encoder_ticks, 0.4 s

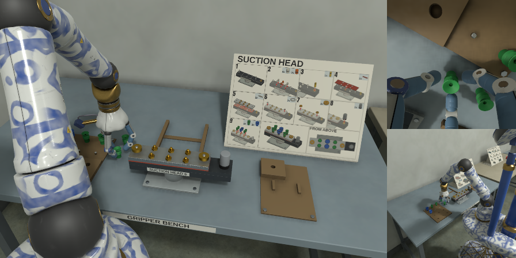R joints -26 30 -27 113 20 42 -3, 480 29 884, 0 -1 -100, 99 -17 0, 34, tips 0 -25 146, 22 13 146, -21 12 146. Torso joints 518. Base. Camera -243 -196 1494, 81 -1 -59, 0 -100 1
1747,2388,1738,3335,2271,2522,2017,34,0,-25,146,22,13,146,-21,12,146,518,0,0,2048

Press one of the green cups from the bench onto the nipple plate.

1749,2390,1739,3335,2273,2519,2014,29,0,-22,146,19,11,146,-19,11,146,518,0,0,2048
